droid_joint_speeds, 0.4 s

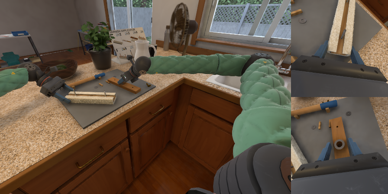R joints 100 70 -100 122 -122 48 47, 786 -318 50, 72 25 -64, 33 -94 0, 54. L joints 87 30 -86 83 -45 79 -78, 804 -22 28, -45 -61 -66, -80 59 0, 65. Torso joints 540. Base. Camera 137 -52 406, 68 -46 -57, -55 -83 0

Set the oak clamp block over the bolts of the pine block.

[-0.01, -0.01, 0.00, 0.00, 0.00, 0.01, -0.01, 0.87, 0.00, 0.00, 0.00, 0.00, 0.00, 0.00, 0.00, 0.50, 0.000, 0.000, 0.000, 0.000]
